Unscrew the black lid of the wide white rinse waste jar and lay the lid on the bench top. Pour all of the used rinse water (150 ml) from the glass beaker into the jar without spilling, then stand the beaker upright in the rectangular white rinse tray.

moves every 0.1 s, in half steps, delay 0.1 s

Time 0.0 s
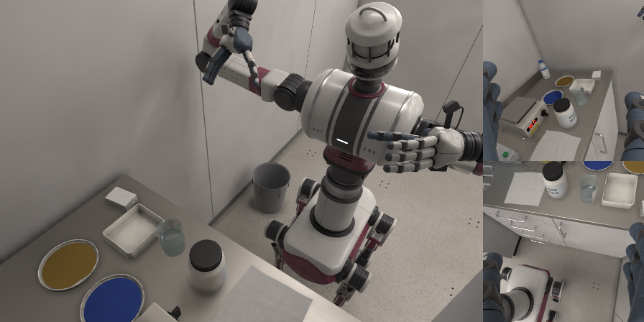C543 R490622474486573433405510531126t500425645i523574647m500574647r477574647e470643551 L572611386401507511513537592126t500576645i523426647m500426647r477426647e702640374

hold
L500488502502496498500
L503470508503490491500
L506440513506480485500
L507412517508468478500e456412481
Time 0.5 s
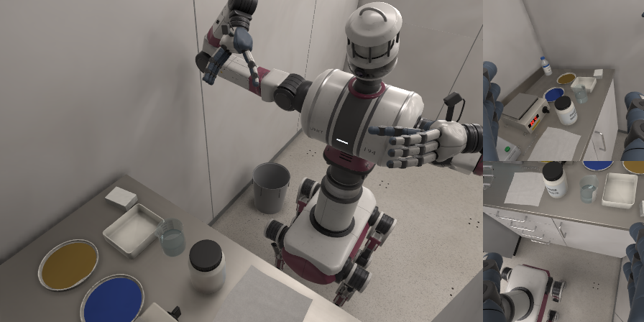C543 R490622474486573434405510531126t500425645i523574647m500574647r477574647e470643551 L572607387401511506510535593126t500576645i523426647m500426647r477426647e701638373

L509394519512460474500e433388477
L510390521514458473500e415378480
L508406521510466478500e413390491
L505430517507476483500e431418498
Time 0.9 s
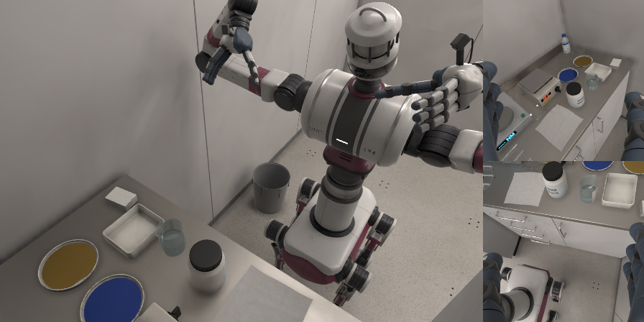C543 R490622474486573434405510531126t500425645i523574647m500574647r477574647e470643551 L574588390405528484492528596126t500576645i523426647m500426647r477426647e688617369

L503460508504484489500e458452501
Le484482501
L500498500
hold
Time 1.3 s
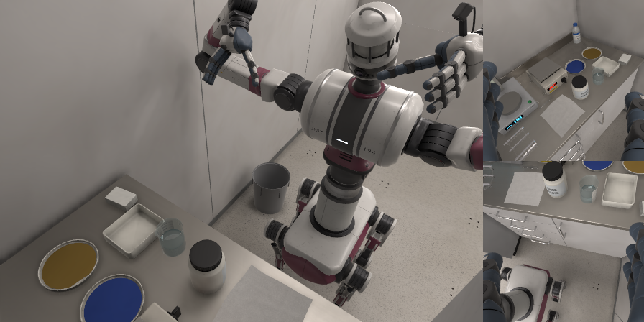C543 R490622474486573434405510531126t500425645i523574647m500574647r477574647e470643551 L575578392411537473482526595126t500576645i523426647m500426647r477426647e678605369

Rt500501500i500499500m500499500r500499500
Rt500509500i500491500m500491500r500491500 L510494500500498502500
Rt500512500i500488500m500488500r500488500 L529484503499494504500e507502503
Rt500511499i500490499m500490499r500490499 L556464509497488507500e507500505
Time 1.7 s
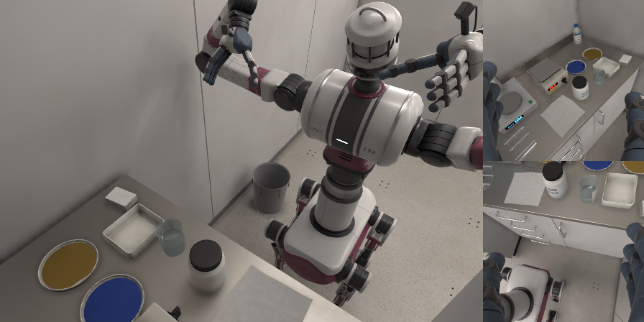C543 R490622474486573433405510531120t500430646i523568647m500568647r477568647e470643551 L577577392411536472481525595126t500576645i523426647m500426647r477426647e678605369

Rt500503501i500500501m500500501r500500501 L582446514497482509500e517492517
Rt500515502i500494501m500494501r500494501 L594438516499478508500e521484527
Rt500500499i500498500m500498500r500498500 L594436516499476508500e510478525
Rt500500499i500498499m500498499r500498499 L577440513499478506500e498470523
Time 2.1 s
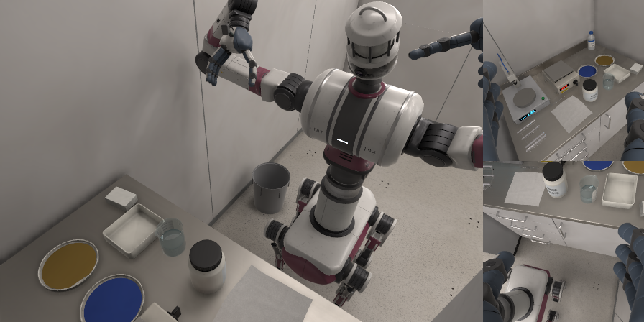C543 R490622474486573433405510531103t500440647i523561648m500561648r477561648e470642551 L594566395413530460467525591126t500576645i523426647m500426647r477426647e682603373

Rt500503500i500499500m500499500r500499500 L554446509502480502500e492464526
R498502498500504498500t500519501i500491501m500491501r500491501 L532454507506482497500e485456529
R497504494499510492500t500503500i500498500m500498500r500498500 L509462507507484495500e475452529
R494510487499520484500t500494498i500503499m500503499r500503499 L482470501510486490500
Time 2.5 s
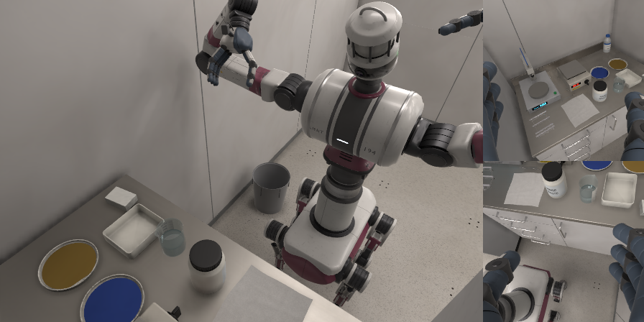C543 R490622474486573434406511532096t500444647i523558648m500558648r477558648e470643551 L605556396419530450456523587126t500576645i523426647m500426647r477426647e680596378

R489516482498530476500 L459478497514488485500
R486518478497538470500 L434484493517490481500
R484520476496542466500 L413492491521492478500
R484520476496542464500 L394502488522494476500
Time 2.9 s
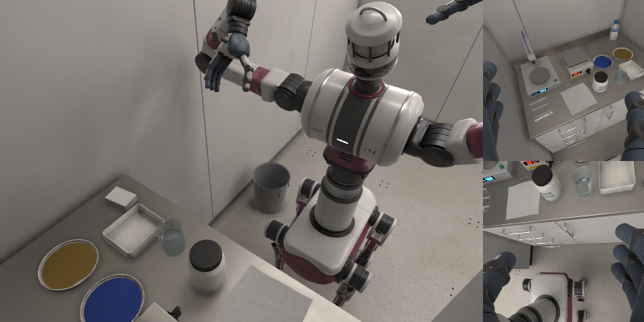C543 R488625470484575436420528553103t500439645i523560647m500560647r477560647e469642550 L595551396428546448450519585126t500576645i523426647m500426647r477426647e670585383

R483522474494544465500t500499500 L382510486524496474500
R485522474496544466500 L382520484522498476500
R485522474496544466500 L385530483519498481500
R485520474496546464500 L395542481516498485500
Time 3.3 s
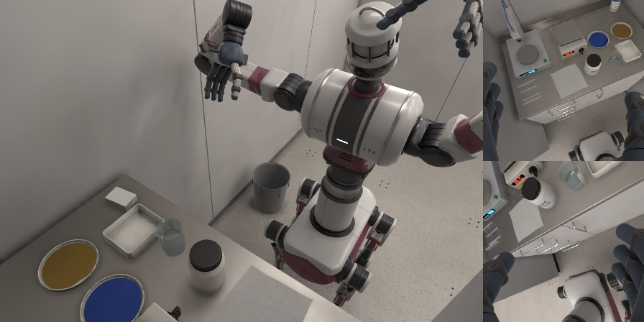C543 R484630465484577439451548573105t500438645i523560647m500560647r477560647e469642550 L571554393441567455451514586126t500576645i523426647m500426647r477426647e649576387

R483522472496548462500 L402552482514500487500
R483522472496548462500 L408562483511500492500
R485522472496548462500 L414572482509500494500
R485522472496548462500 L424584481506500499500
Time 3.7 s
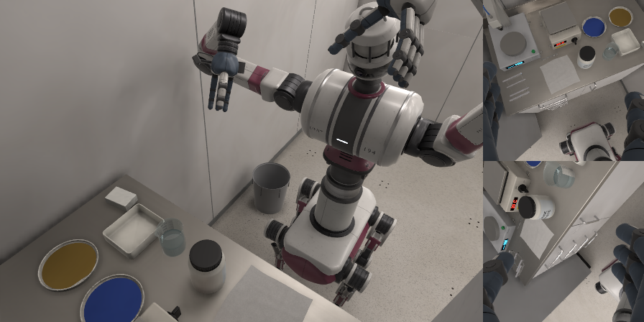C543 R481635459484580442494558581105t500438645i523560647m500560647r477560647e468641548 L550566389447576462451509587126t500576645i523426647m500426647r477426647e633576386

R483524470496550462500 L432594481503500504500
R482526467496552464500 L438602480501502506500
R486528464498554466500 L440608480499502508500
R485530462499554470500 L442612480499502508500
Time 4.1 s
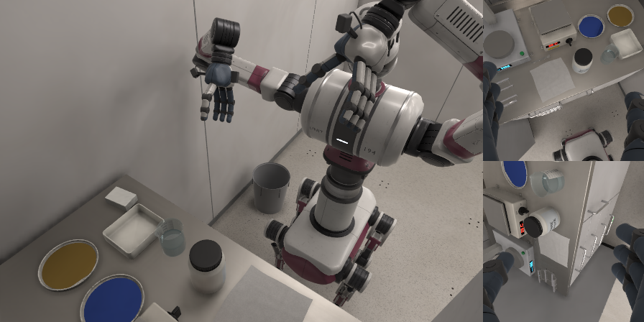C543 R478639453486582445535556575105t500438645i523560647m500560647r477560647e467639546 L536584386446576464451507587126t500576645i523426647m500426647r477426647e628583377

R485530458501556471500 L442612482499502508500
R486532454503558473500 L442610482499502508500
R488534451506558477500 L442610480500502510500
R487536449506558479500 L442612480500502510500
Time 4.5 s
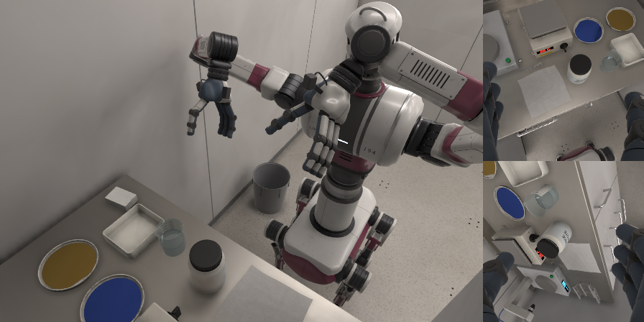C543 R474647443482587454577542549105t500438645i523560647m500560647r477561647e466631541 L522611381441572464452505587126t500576645i523426647m500426647r477426647e624592368

R487536445508560478500 L442612482499500508500
R487536445508560478500 L442612482499500508500
R487538445509560480500 L444612483498502511500e461554474
R487538445509560480500 L449614484496504513500e463562474
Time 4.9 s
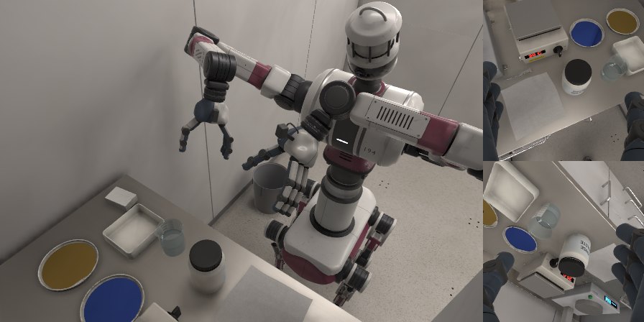C543 R471655432479593469596525512105t500438645i523560647m500560647r477561647e464618527 L509635377436568464452502588126t500576645i523426647m500426647r477426647e617601363

R486538444509560480500 L456616489494504515500e469566473
R487538445509560480500 L462618494493504517500e471570475
R487536445509560480500 L470620501493506519500e474576476
R487536445508558478500 L476624504492508522500e475596474
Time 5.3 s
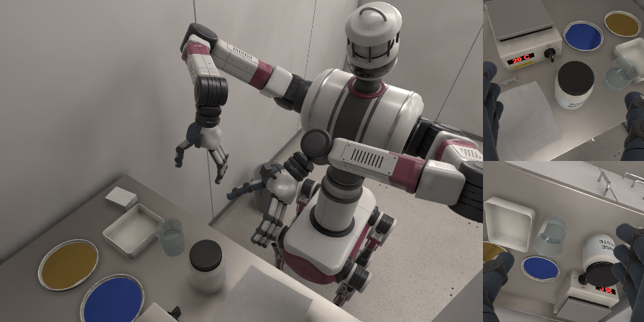C543 R468662422482597483596513475105t500438645i523560647m500560647r477561647e464609510 L501657376429560463454501589126t500576645i523426647m500426647r477426647e610615357

R484538444508558478500e494516420 L481628505488508526500e479612475
R485536450509556480500e493524426 L488624512487508529500e484624480
R486534456507552483500 L493618517487510529500e490628488
R492524465506540487500 L496596515490508524500e497610494
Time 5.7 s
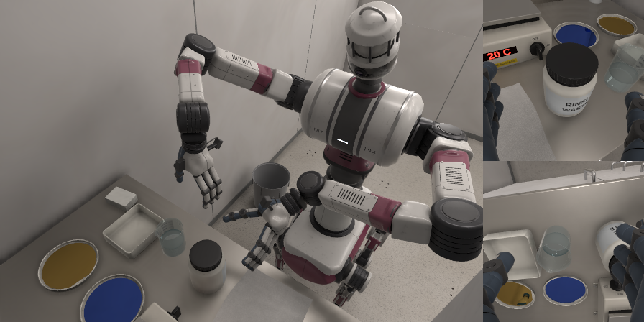C543 R465671409495600497574502433105t500438645i523561647m500560647r477561647e464611492 L496687378417542464460500592126t500576645i523426647m500426647r477426647e605638352

R494516475503526491500 L497568509493506517500
R496508489501514496500 L497534507495504509500
L499512504
L500502500
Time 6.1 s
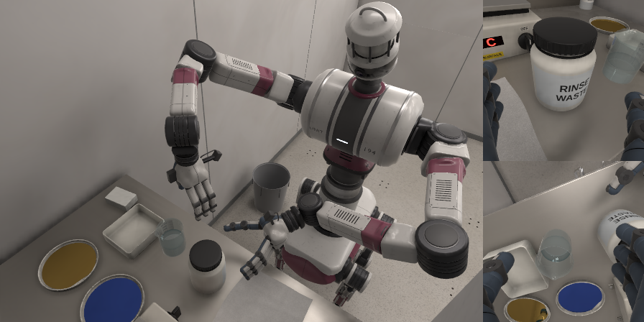C543 R464674405501600500561500421105t500438645i523561647m500560647r477561647e464612484 L495699380411531466464500593126t500576645i523426647m500426647r477426647e605655352

hold
Lt500499500i500501500m500501500r500501500
L493504497499500504500t500491500i500509500m500509500r500509500
L483512493495500509500t500493502i500502501m500502501r500502501
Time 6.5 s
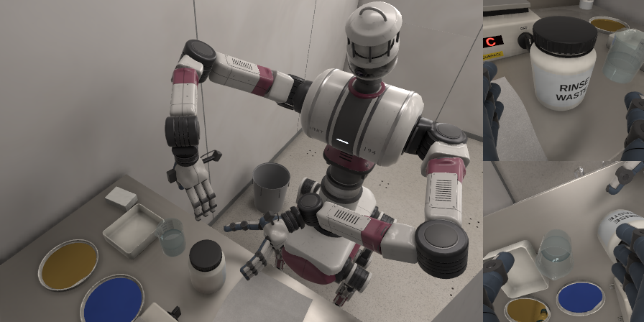C543 R464675405500600500562500421105t500438645i523561647m500560647r477561647e464612484 L495699380411531466464500593126t500575645i523427647m500427647r477427647e605655352

L467522485494500513500t500484504i500508502m500508502r500508502
L454530480493500517500t500498499i500504499m500504499r500504499
L450532478493500519500i500503499m500503499r500503499
L450526480493500515500t500503497i500501498m500501498r500501498
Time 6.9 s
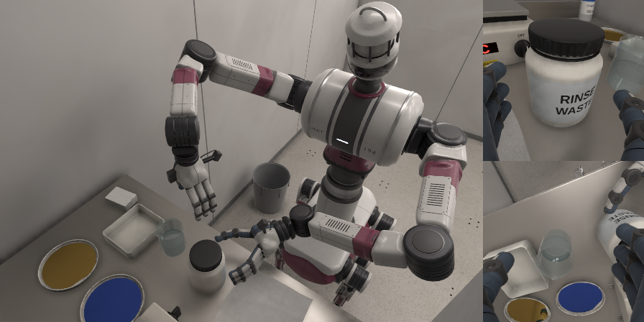C543 R464675405500600500562500421105t500438645i523561647m500560647r477561647e464612484 L487704377409520465464500593111t500564647i523436648m500436648r477436648e602663354

L452516482496500511500t500500499i500499500m500499500r500499500
R500500500 L457512483497500509500t500486503i500508502m500508502r500508502
L467510485497500507500t500499500i500501500m500501500r500501500
L478506492t500491502i500506501m500506501r500505501
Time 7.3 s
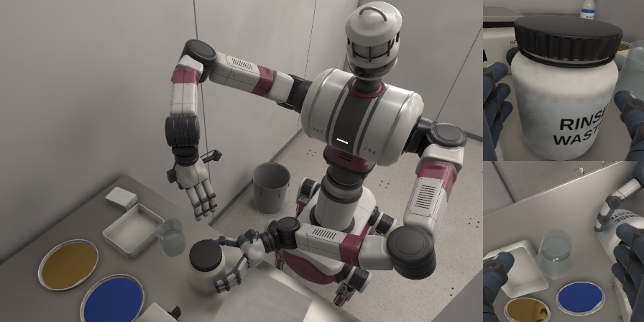C543 R464675405500600500562500421105t500438645i523561647m500560647r477561647e464612484 L478708373407511464464500593106t500561647i523438648m500438648r477438648e597670359

L487502496t500504499i500497499m500497499r500497499
Lt500504498i500498499m500498499r500498499
hold
hold
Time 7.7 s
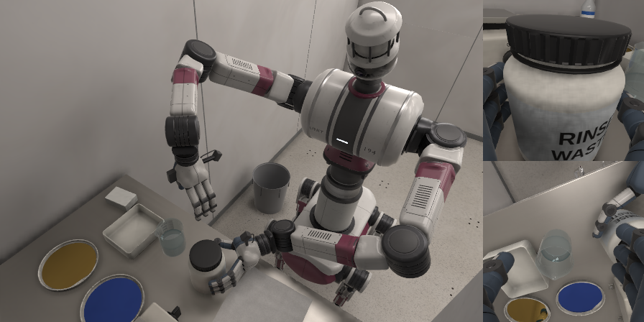C543 R464675405500600500562500421105t500438645i523561647m500560647r477561647e464612484 L475708372407510464464500593108t500563646i523437647m500437647r477437647e595671360

Rt500501500i500499500m500499500r500499500 Lt500500499
Rt500505500i500498500m500498500r500498500 Lt500494500i500505500m500505500r500505500
Rt500515502i500493501m500493501r500493501
Rt500506501i500497500m500497500r500497500 Li500505500m500505500r500505500
Rt500515501i500492501m500492501r500492501 Li500505500m500505500r500505500
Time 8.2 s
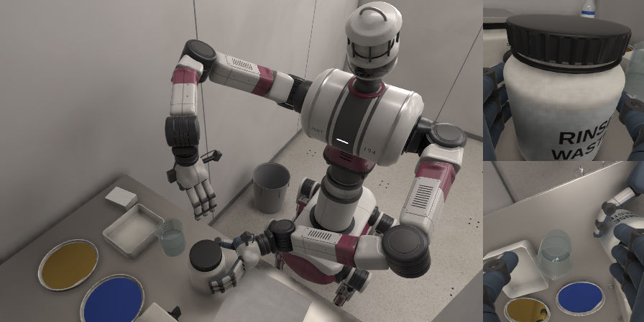C543 R464675405500600500562500421098t500442645i523558647m500558647r477558647e464612484 L475708372407510464464500593103t500561645i523440647m500440647r477440647e595671360

Rt500498500i500499500m500499500r500499500 Li500505500m500505500r500505500
Rt500507500i500494500m500494500r500494500 Lt500498500i500505500m500505500r500505500
Rt500491498i500504499m500504499r500504499 Lt500499500i500505500m500505500r500505500
Lt500502500i500501500m500500501r500505500
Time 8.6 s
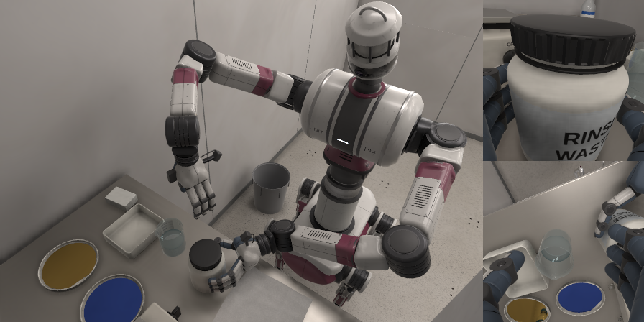C543 R464675405500600500562500421086t500449646i523553647m500553647r477553647e464612484 L475708372407510464464500593097t500559645i523445646m500445646r477445646e595671360

Rt500492499 Lt500492501i500504501m500504501
Ri500502500m500502500r500502500 Lt500476501i500510501m500510501r500509501
Lt500462498i500518501m500518500r500516501
Lt500462497i500519500m500519500r500518501
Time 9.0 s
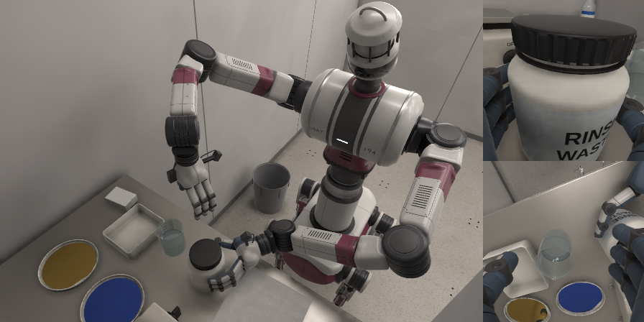C543 R464675405500600500562500421097t500442645i523557647m500557647r477557647e464612484 L475708372407510464464500593093t500557645i523447647m500447647r477447646e595671360

Lt500463496i500521499m500522499r500521500
hold
hold
Li500521499
R504500497 L500500500
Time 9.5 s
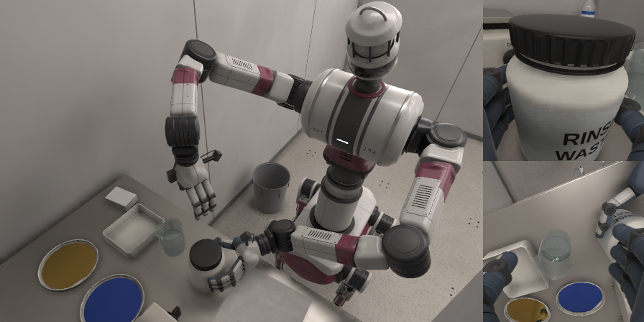C543 R464675405500600500562500421098t500441645i523557647m500557647r477557647e464612484 L475708372407511464464500593092t500556645i523447647m500447647r477447647e595671360

R509502492 L500496502
R515506483 L500492514
R524508476 L501490528500502502500
R530510473 L502492546500506502500
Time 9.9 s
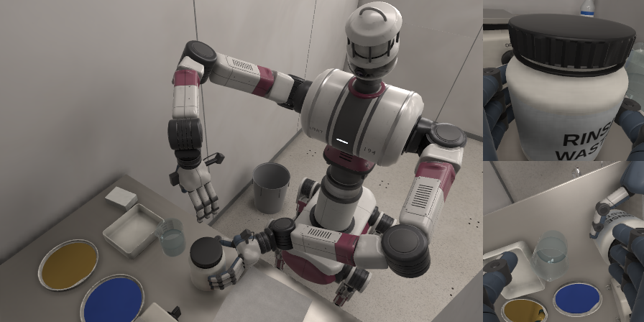C543 R466676402500600500562500421098t500441645i523557647m500557647r477557647e465612482 L475707374407511464464500593092t500556645i523447647m500447647r477447647e594671360

R531510470498498502500 L504496560500508500500
R529512471 L505498566498508500500
R528514473 L503500564500508500500
R523518480 L503504550500506500500e490516510
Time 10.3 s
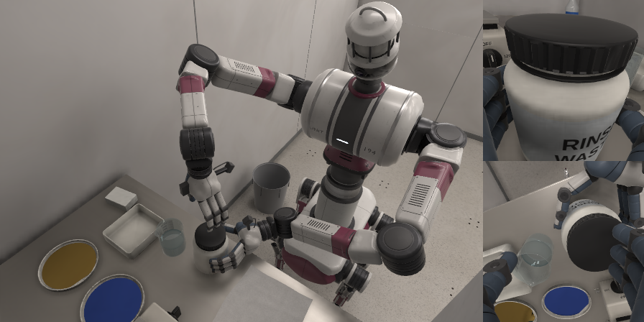C543 R473678396499600500562500422098t500441645i523557647m500557647r477557647e467612476 L476707387405510469469500595091t500556645i523448647m500447647r477447647e592671362

R516522485 L501508532500504500500e495516509
R508528490 L501508518
R503532495 L499504508
R502536500 L501506504
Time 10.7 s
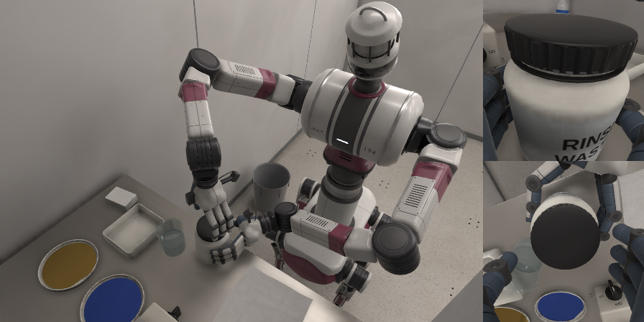C543 R476683393499600500562500422098t500441645i523557647m500557647r477557647e468613472 L477708393405510472472500596091t500556645i523448647m500447647r477447647e591673364

R500534500
R500526500
R500518500
R500510500
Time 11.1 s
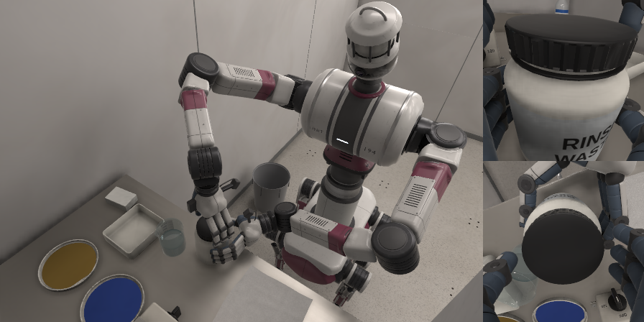C543 R476689393499600500562500422098t500441645i523557647m500557647r477557647e467616471 L476708393405510472472500596091t500556645i523448647m500447647r477447647e590674364

hold
hold
Rt500502500i500499500m500499500r500499500
R501500504t500507500i500495500m500495500r500495500 L500504500501500496500
R501500508t500506500 L500504502503500491500
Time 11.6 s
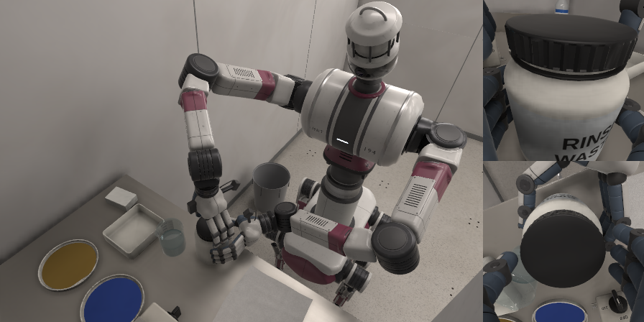C543 R476690393499600500562500422097t500442645i523557647m500557647r477557647e467617471 L476708393405510472472500596091t500556645i523448647m500447647r477447647e590674364

Rt500504500i500495500m500495500r500495500
R500498502500498500500i500495500m500495500r500495500
R500498500500488500500i500495500m500495500r500495500 L500504500
R500500500500476500500t500502500i500495500m500495500r500495500
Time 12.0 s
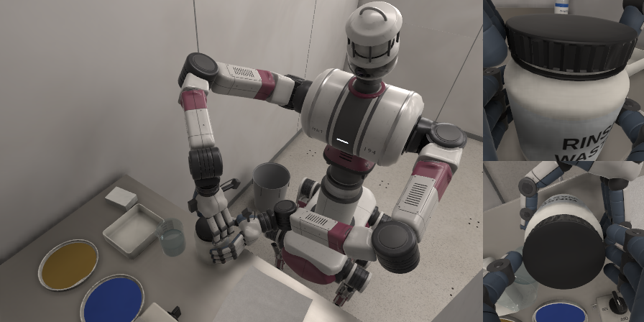C543 R476690394499600500563500422087t500447645i523551647m500551647r477551647e466617472 L476708394405514472472501596091t500556645i523448647m500447647r477447647e590672364

R498500500500458500500t500503500i500495500m500499500r500495500
R498500500500440500500t500504500i500495500r500495500
R498500500500420500500t500504500i500495500m500501500r500495500
R500500500500406500500t500504500i500495500r500495500
